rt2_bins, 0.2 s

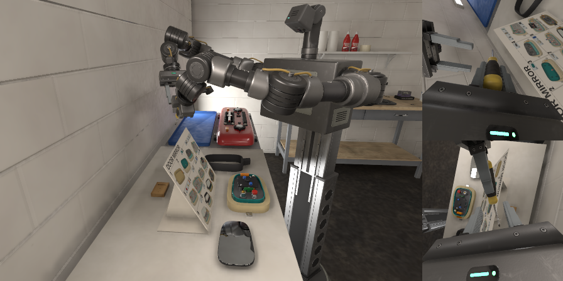R 554 -222 425, 13 51 -85, 97 -26 0, 46. L 570 -160 395, -21 -79 -58, 15 56 -81, 29. Base. Camera 987 677 625, -52 -78 -35, -83 55 0

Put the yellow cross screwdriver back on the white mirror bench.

0 131 139 108 128 128 128 148 128 128 128 128 128 128 255 128 128 128
